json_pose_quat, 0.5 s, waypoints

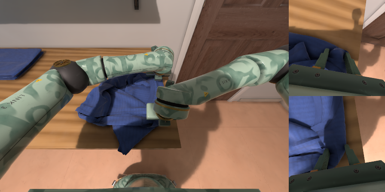R 400 -63 793, 26 0 -97, 0 -100 0, 44. L 644 -64 789, 52 0 -85, 0 -100 0, 44. Base. Head 0 54. Camera 219 0 1192, 58 0 -81, 0 -100 0
{"right": {"position": [0.400, -0.063, 0.793], "rotation": [0.002, -0.992, 0.001, -0.130], "gripper": 0.044}, "left": {"position": [0.644, -0.064, 0.789], "rotation": [0.001, 0.963, -0.002, 0.270], "gripper": 0.044}, "base": [0.000, 0.000, 0.000], "head": [-0.001, 0.948]}

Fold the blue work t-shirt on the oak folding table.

{"right": {"position": [0.400, -0.069, 0.845], "rotation": [0.001, -0.992, 0.005, -0.127]}, "left": {"position": [0.638, -0.070, 0.841], "rotation": [0.000, 0.963, -0.006, 0.268]}, "head": [-0.001, 0.931]}
